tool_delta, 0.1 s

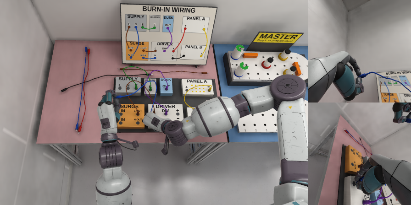R 81 1128 408, 14 92 37, -86 -7 50, 0, tips 19 48 152, 34 65 154, 9 67 153. L -102 897 432, 11 41 90, 41 81 -42, 0, tips 25 -45 133, 30 -69 135, 9 -56 78. Base. Camera 1201, 7 91 41, 100 -7 0

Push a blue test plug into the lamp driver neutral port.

R499499502500500500500t503506499i498495499m499497499 L500500500500500500501t501490496i501512492m500500500 B500500500
